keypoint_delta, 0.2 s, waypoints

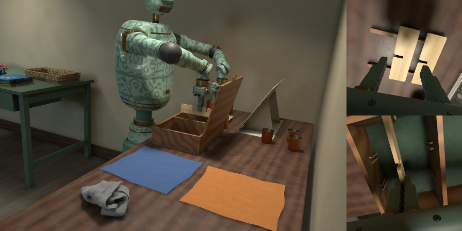R 165 384 1489, 0 100 -1, -44 -1 -90, 4. L 311 416 1782, 0 100 0, 90 0 -44, 57. Base. Camera 516, 2 28 96, 100 -7 0

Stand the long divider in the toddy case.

R501505500496499497499500505 L500500500500500500500500500
